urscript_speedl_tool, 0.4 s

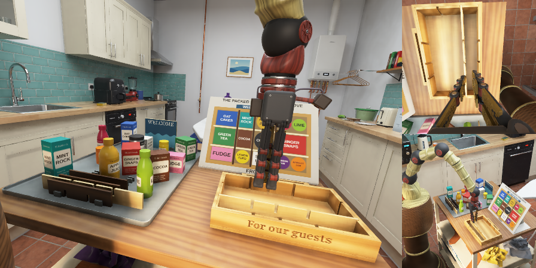R 148 171 380, 0 100 -1, -22 0 -97, 17. Base. Camera 288, 1 22 97, 100 -7 0

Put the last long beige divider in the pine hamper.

speedl(in_tool([-0.225, 0.027, -0.044, 0.00, 0.00, 0.00]), a=5)
rq_move(222)
set_base([0.000, 0.000, 0.000])
